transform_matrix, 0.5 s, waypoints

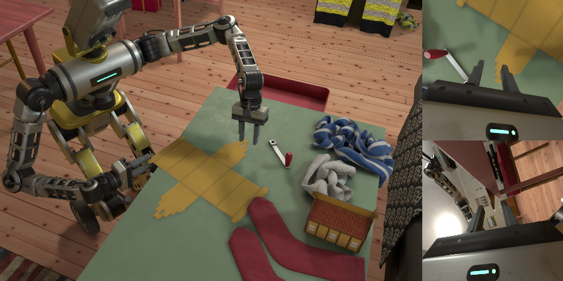R 337 -22 722, 2 100 -2, -13 -2 -99, 37. L 542 259 797, 17 -16 -97, -92 -38 -10, 38. Base. Camera 1144 -462 1663, -54 49 -68, 67 74 0
right matrix: 0.991 -0.134 0.020 0.337 -0.022 -0.015 1.000 -0.022 -0.133 -0.991 -0.018 0.722; gripper: 0.037
left matrix: 0.349 -0.921 0.174 0.542 -0.914 -0.375 -0.156 0.259 0.209 -0.104 -0.972 0.797; gripper: 0.038
base: 0.000 0.000 0.000

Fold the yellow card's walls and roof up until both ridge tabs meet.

right matrix: 0.990 -0.136 0.025 0.337 -0.028 -0.023 0.999 0.005 -0.135 -0.990 -0.027 0.720
left matrix: 0.585 -0.614 0.530 0.638 -0.562 -0.778 -0.281 0.186 0.585 -0.133 -0.800 0.797
base: -0.001 0.000 0.000
